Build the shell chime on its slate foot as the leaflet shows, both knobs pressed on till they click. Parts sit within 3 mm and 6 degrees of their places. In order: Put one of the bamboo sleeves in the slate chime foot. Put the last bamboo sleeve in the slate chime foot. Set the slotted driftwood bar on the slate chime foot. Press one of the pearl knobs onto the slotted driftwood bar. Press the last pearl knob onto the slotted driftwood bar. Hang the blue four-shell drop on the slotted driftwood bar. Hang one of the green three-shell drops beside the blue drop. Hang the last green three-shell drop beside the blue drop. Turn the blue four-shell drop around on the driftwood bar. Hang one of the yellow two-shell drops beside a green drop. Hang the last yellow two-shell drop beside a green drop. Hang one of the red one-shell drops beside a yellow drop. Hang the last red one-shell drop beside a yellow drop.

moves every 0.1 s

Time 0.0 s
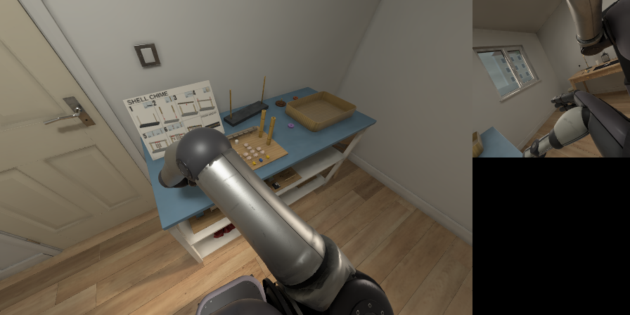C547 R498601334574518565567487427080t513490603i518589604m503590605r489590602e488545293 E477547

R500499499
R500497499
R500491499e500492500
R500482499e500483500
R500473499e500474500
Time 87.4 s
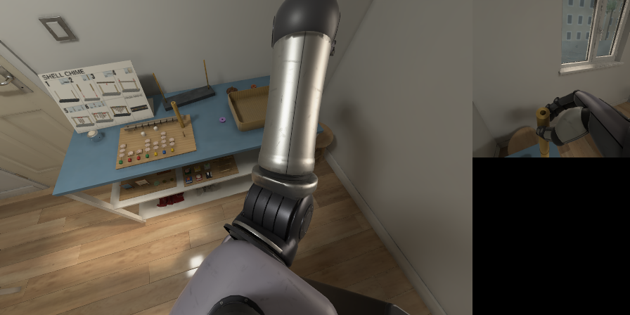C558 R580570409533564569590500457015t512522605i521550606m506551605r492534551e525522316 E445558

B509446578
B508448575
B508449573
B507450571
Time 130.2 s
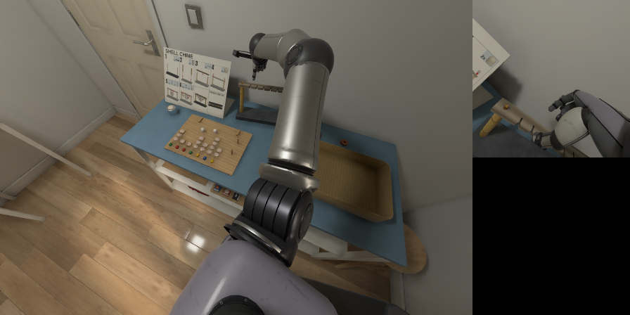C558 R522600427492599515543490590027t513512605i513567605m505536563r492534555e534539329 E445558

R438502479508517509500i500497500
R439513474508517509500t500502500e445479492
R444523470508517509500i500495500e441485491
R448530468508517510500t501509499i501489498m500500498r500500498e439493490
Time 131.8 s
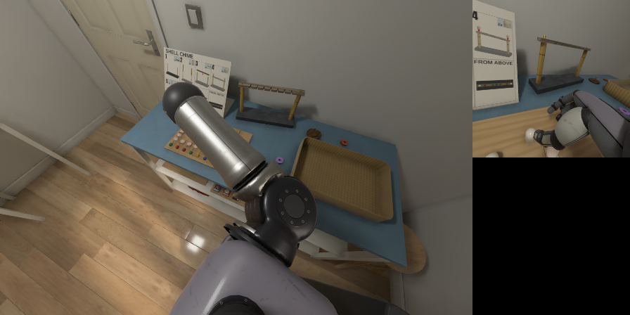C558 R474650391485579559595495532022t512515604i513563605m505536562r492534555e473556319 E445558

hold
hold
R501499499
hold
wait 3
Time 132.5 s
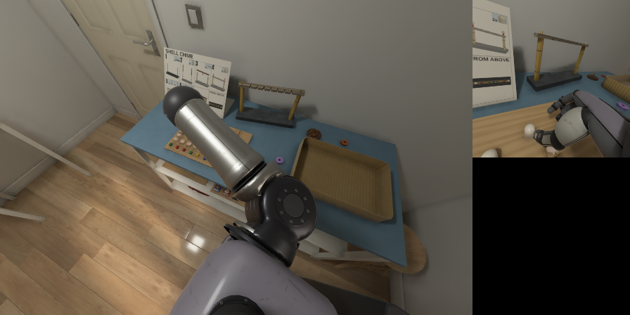C558 R474651391485579559595496530022t512515604i513563605m505536562r492534555e472557319 E445558

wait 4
R499508505
R498517510
R498522512
R498521511
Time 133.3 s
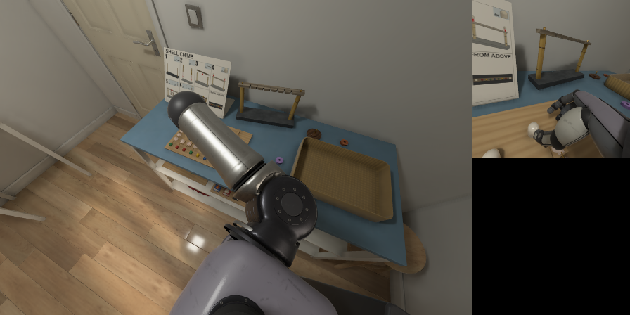C558 R474656394485579559595496530022t512515604i513563605m505536562r492534555e473562321 E445558

R497518509
R498515507
R498513507
R498512506
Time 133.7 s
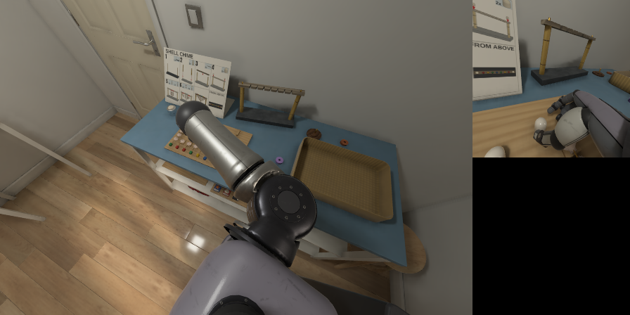C558 R473662397485579559595496530022t512515604i513563605m505536562r492534555e475570322 E445558

R499508504
hold
hold
Rt500504500i499496500
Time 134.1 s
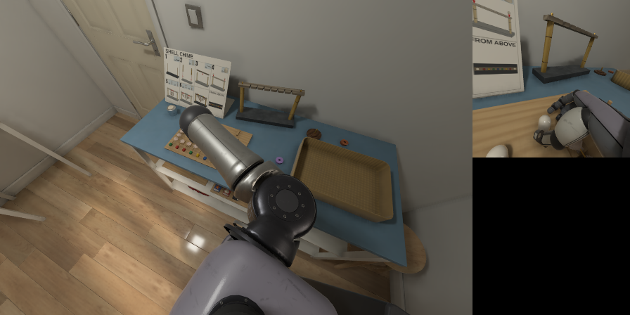C558 R472664398485579559595496530022t512515604i513563605m505536562r492534555e475573323 E445558

Rt500505500
Ri500496500
Rt500504500i500495500
Rt500503500i500495500
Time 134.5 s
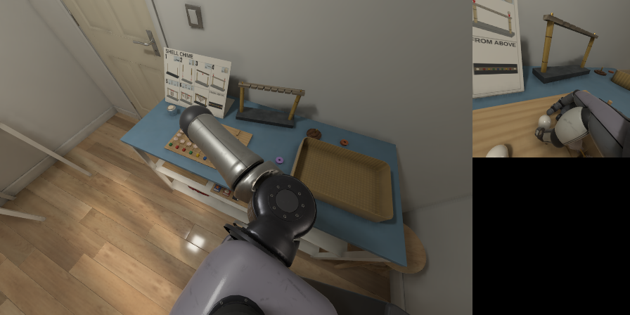C558 R472664398485579559595496530015t513520604i513559605m506536562r492534555e475573323 E445558

Rt500503500i500495500
Rt500504500i500495500
Ri501495500
Rt500501500i500498500
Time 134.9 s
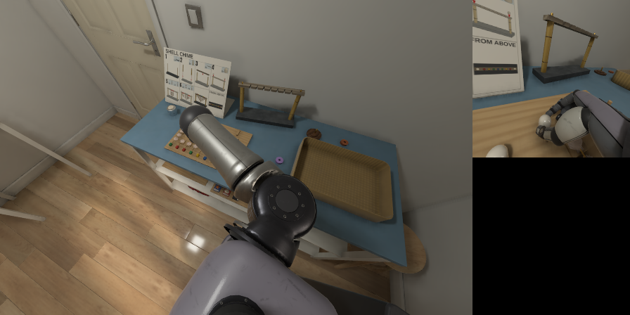C558 R472664398485579559595496530010t513522605i513554606m506536562r492534555e475573323 E445558

Rt500503499i501496498m500500498r500500499
Rm500500497r500500498
Rt501506499i501494499r500500497
R500499499i500495500m500500497
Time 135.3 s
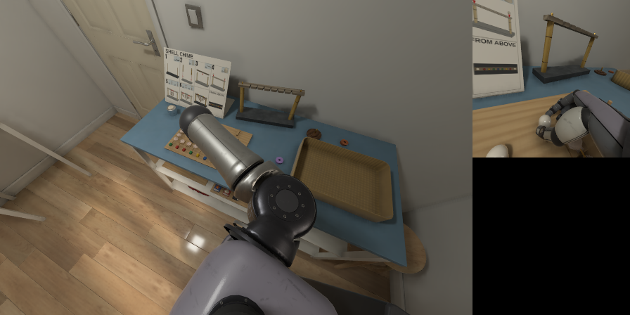C558 R472664398485579559595496530010t513522604i513553605m506537560r492534554e475573323 E445558

Rr500500498
Rt500505499r500501498
hold
hold
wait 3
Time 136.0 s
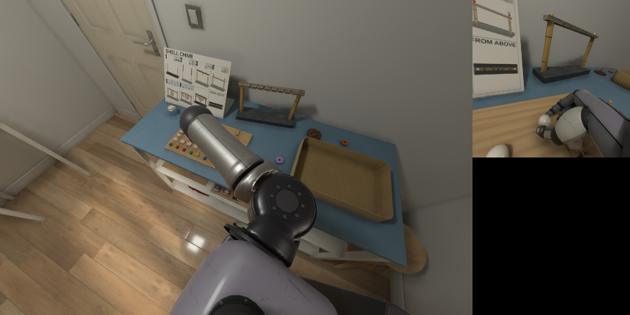C558 R472664398485579559595496530009t513523604i513553606m506537558r492535551e475573323 E445558

R500489499
R501477500
R505464504e499469499
R511456509e504462500
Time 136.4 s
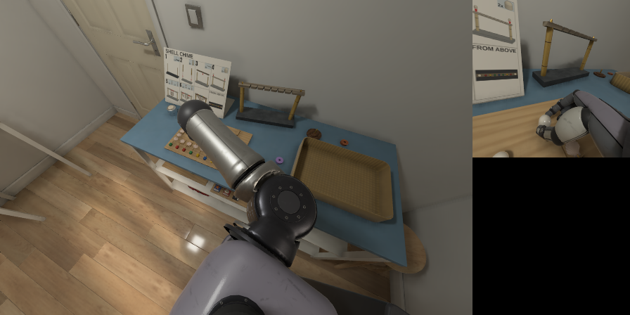C558 R473658398484579559595496530009t513523604i513554606m506537558r492535551e475567322 E445558

R518450516501500500500
R523445522
R527445525
R528445527
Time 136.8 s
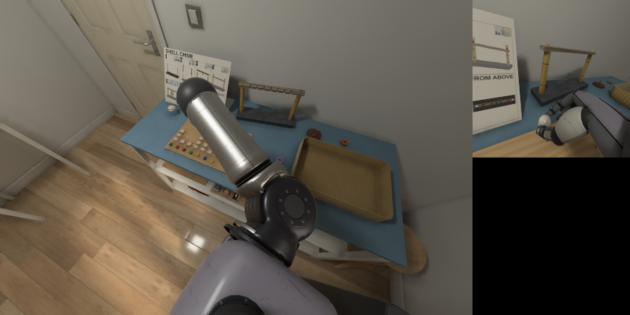C558 R479642405484578560595496530009t513523604i513554606m506537558r492535551e480554324 E445558

R530446529
R532448531
R535451533
R537455535
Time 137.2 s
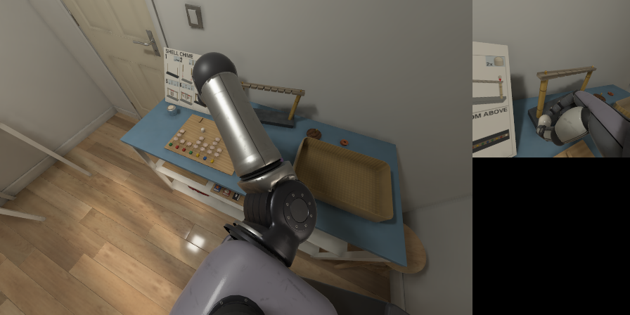C558 R490624415484579560595496530009t513523604i513554606m506537558r492535551e491544327 E445558

R539459538
R540465539
R541473540
R538481537
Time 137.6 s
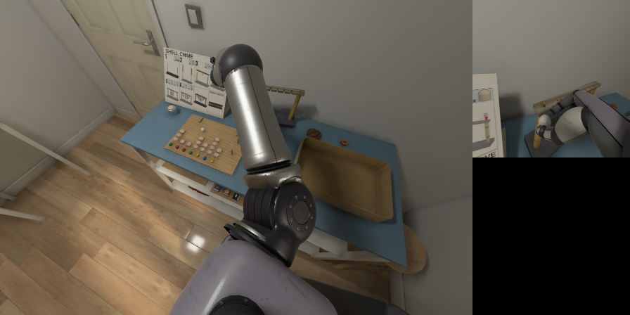C558 R502613429484579560595496530009t513523604i513554606m506537558r492535551e504544331 E445558

R528488526
hold
hold
hold
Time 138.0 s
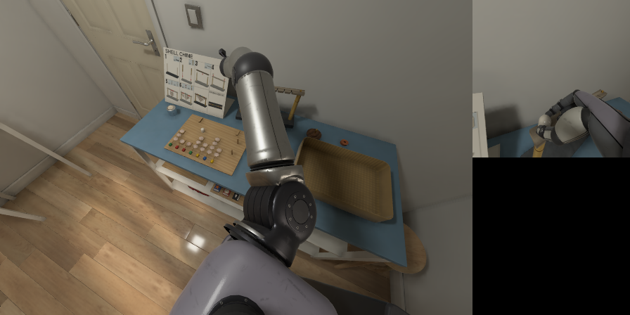C558 R509610435484579560595496530009t513523604i513554606m506537558r492535551e509548333 E445558

hold
hold
hold
hold
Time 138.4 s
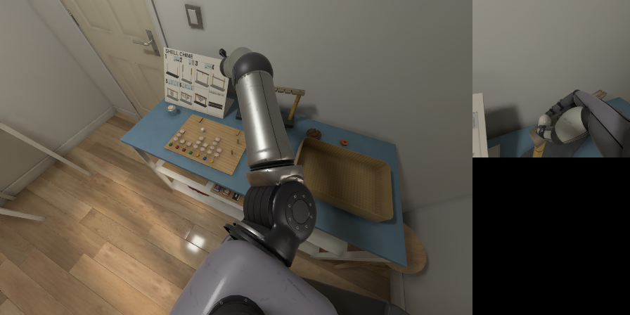C558 R509610435484578560595496530009t513523604i513554606m506537558r492535551e509548333 E445558

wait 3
R500500499
R500502499
R500505499
R500506498
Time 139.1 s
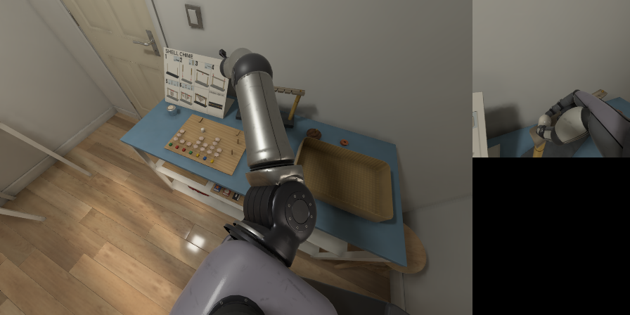C558 R509611435484579560595496530009t513523604i513554606m506537558r492535551e509549334 E445558

R500506498
hold
hold
hold
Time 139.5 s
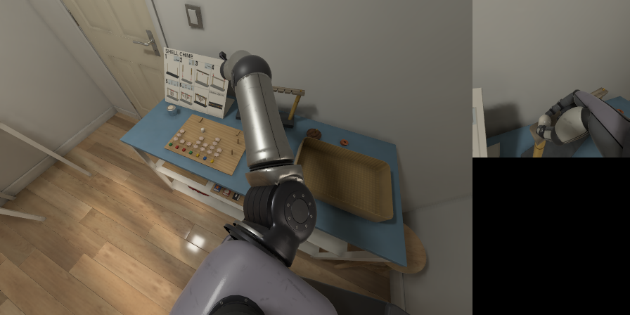C558 R509613435484578560595496530009t513523604i513554606m506537558r492535551e509549334 E445558

R500499499
hold
hold
hold
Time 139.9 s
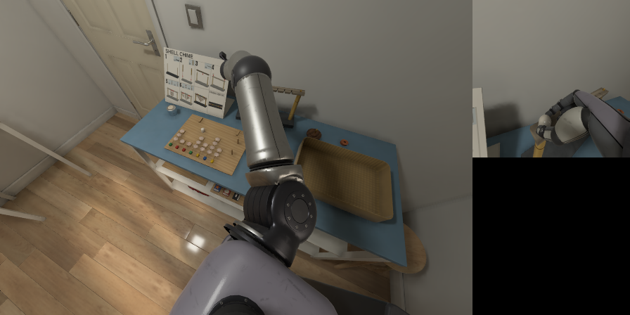C558 R509613435484578560595496530009t513523604i513554606m506537558r492535551e509550334 E445558

hold
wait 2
R500500498t501512497i502487495
R500501498t502522492i504477490m500500499
R500502499t504532486i506469483m500500498r500500498
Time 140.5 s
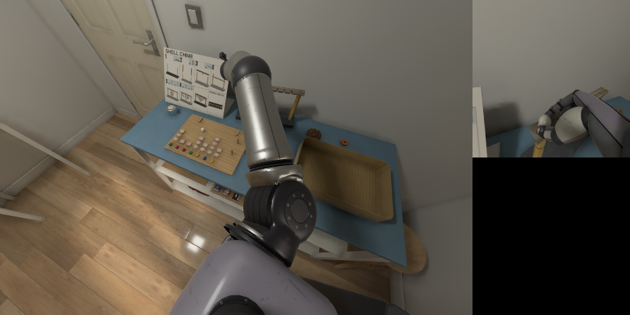C558 R509613435484578560595496530008t513523604i515552605m506537557r492535551e508550334 E445558

R500502499i505471484m500500497
R500504500
R500507500t505531486m500500498r500501498e495508502
R500511500i505471484m500501498
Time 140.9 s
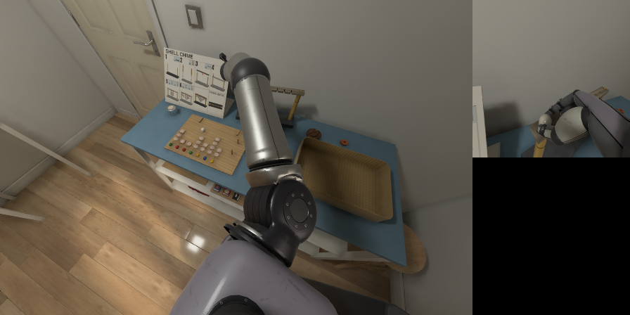C558 R509614436484578560595496530007t513524604i514552605m506537555r492535548e508551335 E445558

R499513501
R500513501
hold
hold
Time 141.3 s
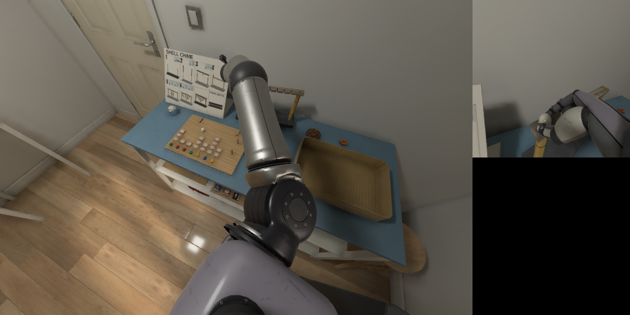C558 R509615437484578561595495530007t515525604i514552605m506538553r492536547e507553336 E445558

hold
R500504501
R500499500
R500498500
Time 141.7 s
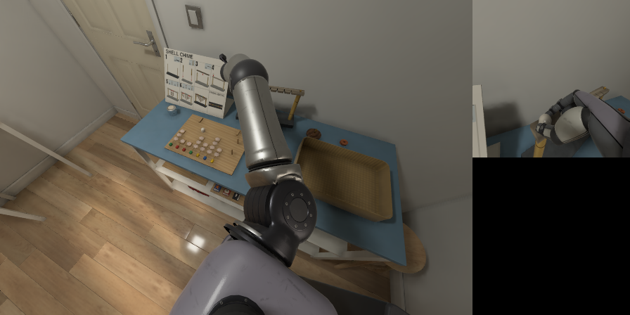C558 R509614436484578560595496530008t515524604i513552605m506538553r492536547e507552335 E445558

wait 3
Rt502528488i505474487m500500499r500501499
R500499499t501521493i503480492
R500498499t501517495i503484494
R500496499t501513496i502487496
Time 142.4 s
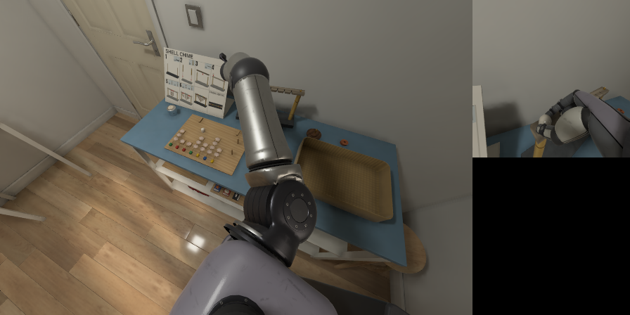C558 R509614436484578560595496530008t514523604i513552605m506538552r492537547e508551334 E445558

R500494499t501511497i502490497
R500493499t501510498i501492498
R500493499t501509498i501493498
Rt502508498i500494498m500500501r500499501
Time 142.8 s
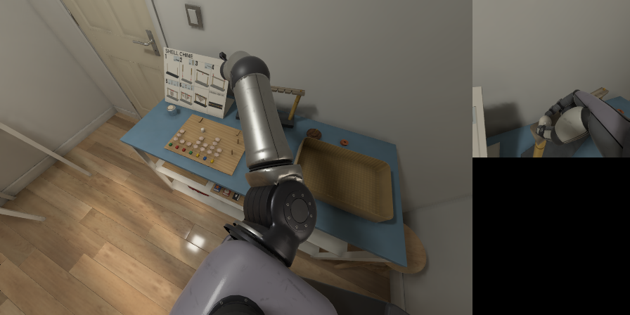C558 R509613435485579560595496530010t512522605i513552605m506538552r492537547e508550334 E445558

Rt503508498
Ri500496499m500500502r500499502
Rt500503499i500497499m500500503r500499502
Rr500499502
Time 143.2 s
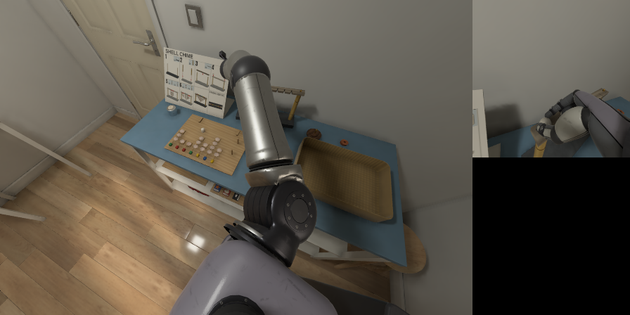C558 R509612436484578560595496530006t515525604i513551605m506537554r492535548e508550334 E445558

hold
Rm500499502r500500501
R501499497
hold
hold
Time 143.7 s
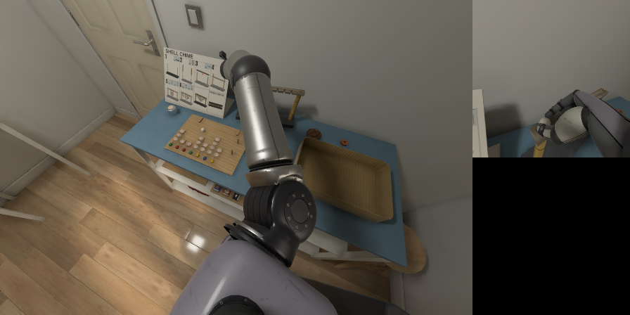C558 R510612435484578560595496530006t515524604i513551605m506536557r492535550e508549334 E445558

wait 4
Rt500502500i500499500
Rt500499500i500499500
Rt500498500i500502500
Rt500497500i500503500
R500499498t500496500i500504500
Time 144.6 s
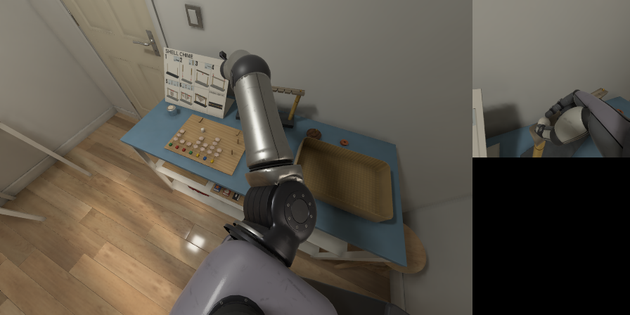C558 R510612435484579560595496530010t515522604i513553605m506536557r492535550e508549334 E445558

Rt499495500i500506500m500500501r500500501
Rt498497500i499506500m500500502r500499503
Rm500499503r500499504
Ri500503500m499500504r500499504
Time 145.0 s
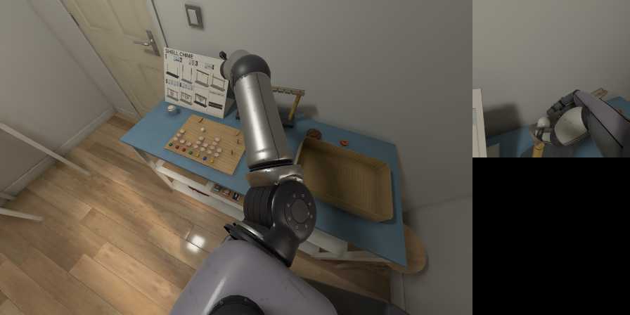C558 R510612435484578560595496530016t514518604i512559605m506536560r492534553e508549334 E445558

Rt499500500m499500502
R500495496t499498500i500503500m500500502
R501486492m500501501r500500501
R503478488
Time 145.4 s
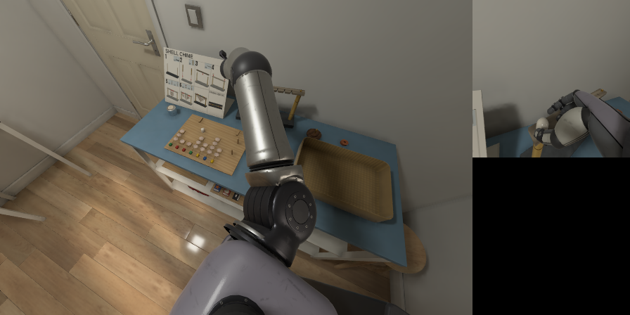C558 R510610434484578560595496530020t513517604i513562605m505536562r492534555e508547333 E445558

R504473486
R504477487
hold
hold
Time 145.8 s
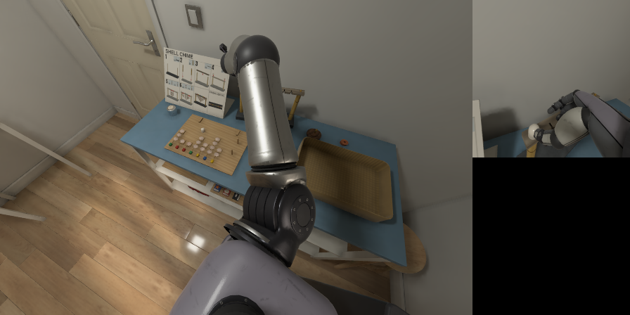C558 R511604431484578560595496530020t513516604i513563605m505537562r492534555e510539330 E445558

R500498498
hold
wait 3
R499498499
hold
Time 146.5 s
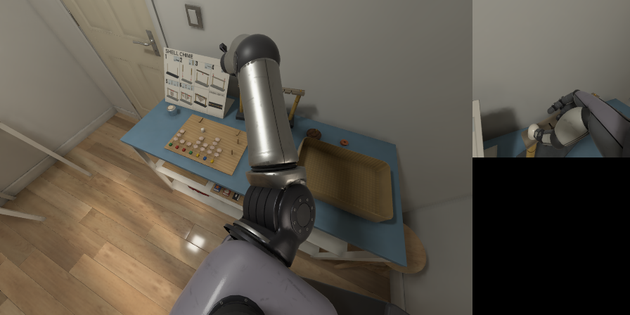C558 R511603431484578560595496530020t513516604i513563605m505537562r492534555e510539330 E445558

R499498499
hold
R499499499
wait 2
R483507486t500499500i500501500
R466515473500499500500e472491489
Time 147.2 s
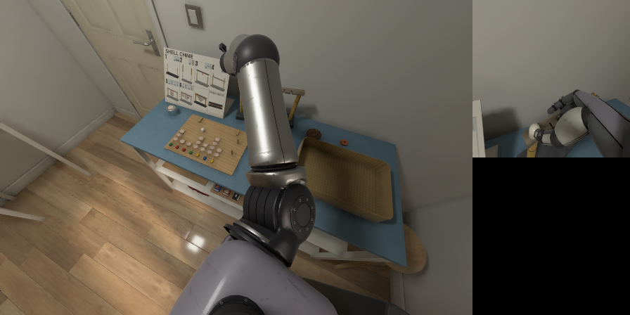C558 R509604430484578560595496530021t513516604i513563605m505537562r492534555e509539330 E445558

R453525463502497501500e460491486
R451532461504495502500t500499500
R453539462505493503500
R456544463505492503500
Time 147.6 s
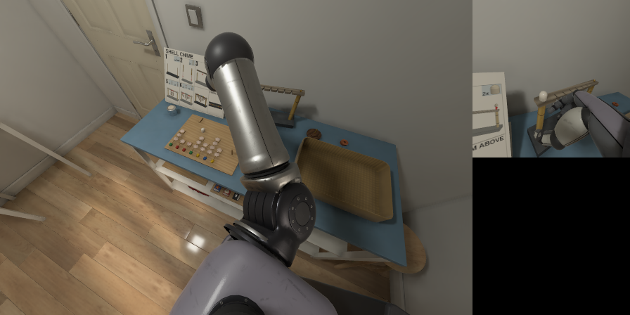C558 R494614419480576562594496535022t513515604i513564605m505537562r492534555e495537325 E445558

R457546464504492503500
R458547464504493503500
R458548465505493503500
R459549466505493503500
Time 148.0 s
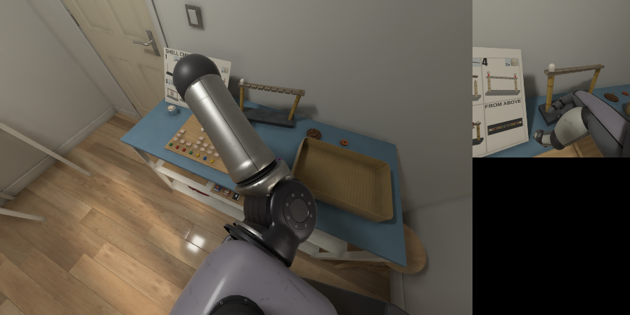C558 R479629407473572564590496543022t513515604i513564605m505537562r492534555e480544320 E445558

R459549467505492503500
R460549467505492503500e470540486
R461547469505493503500
R465543471505493503500
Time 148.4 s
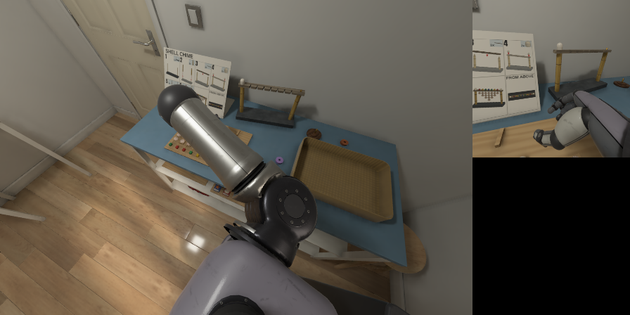C558 R465645397465567565586496550022t513515604i513564605m505537562r492534555e470557316 E445558

R476529480
R488515488
hold
hold
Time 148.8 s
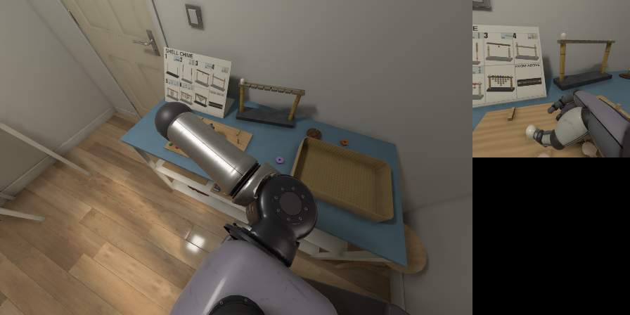C558 R459653392461565566585496553022t513515604i513564605m505537562r492534555e467563314 E445558

hold
R500499499
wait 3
R496509506
R492518513501500501500
